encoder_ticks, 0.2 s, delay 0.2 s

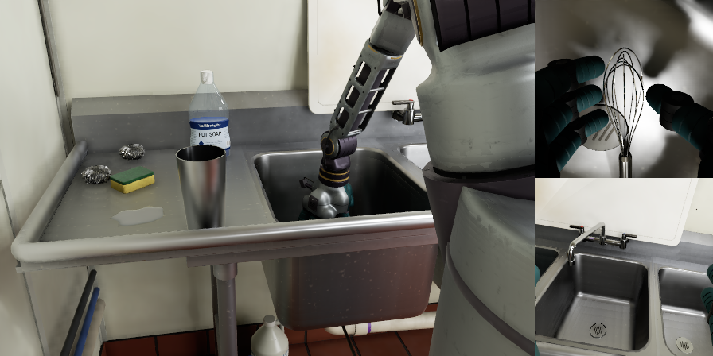R joints 5 33 -15 134 110 69 -93, 674 -52 1250, 63 76 -14, 77 -62 13, 202, tips 0 -119 232, 37 116 235, 0 116 235, -37 116 235. L joints 22 78 -38 76 49 20 94, 579 638 636, 4 10 -99, 97 -26 1, 53, tips 0 42 232, 37 -34 235, 0 -39 235, -37 -33 234. Torso joints 237. Camera -501 82 1385, 75 53 -40, 58 -82 0
2109,2420,1879,3568,3299,2830,984,202,0,-119,232,37,116,235,0,116,235,-37,116,235,2296,2939,1621,2915,2603,2271,3114,53,0,42,232,37,-34,235,0,-39,235,-37,-33,234,237

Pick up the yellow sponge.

2109,2420,1879,3568,3299,2831,984,202,0,-119,232,37,116,235,0,116,235,-37,116,235,2297,2939,1621,2914,2603,2272,3114,79,0,56,232,37,-52,235,0,-53,234,-37,-52,235,237
